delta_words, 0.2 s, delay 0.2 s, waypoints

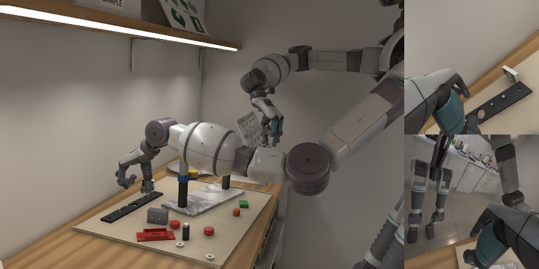R 281 296 1468, 0 100 0, 45 0 -89, 17, tips 22 32 153, 23 84 154, 9 54 92. L -205 443 1222, 0 100 0, 90 0 -45, 30, tips 24 -24 134, 25 -93 136, 9 -55 93. Base. Camera 1327, 1 19 98, 100 -5 0

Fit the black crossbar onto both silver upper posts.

R right 0 close 1t499500500i500501500m500500500 L down 7 tipaway 0 open 1t500500500i500500500m500500500 B500500500
